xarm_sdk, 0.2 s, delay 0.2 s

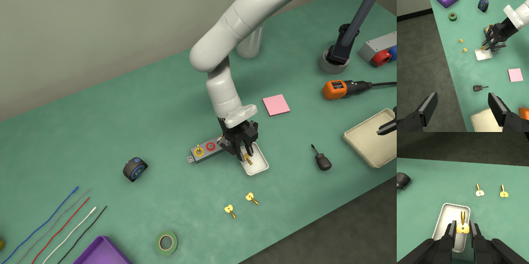R 528 -157 72, 28 52 -81, 87 -50 -2, 24. L 507 109 309, 23 -33 -92, -81 -58 0, 85. Camera 814 -117 728, -38 -26 -89, -47 88 -6
right.set_servo_cartesian([527.7, -156.9, 71.9, -178.9, -36.3, 59.5])
right.set_gripper_position(235)
left.set_servo_cartesian([507.0, 109.2, 309.0, 179.8, -23.5, -54.2])
left.set_gripper_position(850)

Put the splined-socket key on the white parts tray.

right.set_servo_cartesian([505.8, -142.5, 58.4, -178.9, -36.2, 58.4])
right.set_gripper_position(144)
left.set_servo_cartesian([507.0, 109.2, 309.0, 179.9, -23.5, -54.2])
